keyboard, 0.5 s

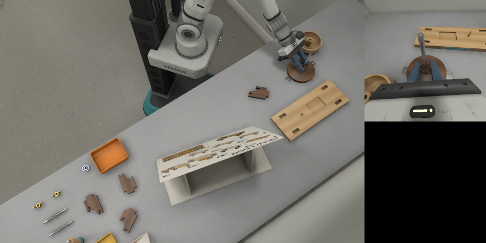R 458 1172 725, 58 57 -58, -71 0 -70, 26. Camera 2078, -5 93 38, 100 6 0

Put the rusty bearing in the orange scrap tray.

> r49 x26
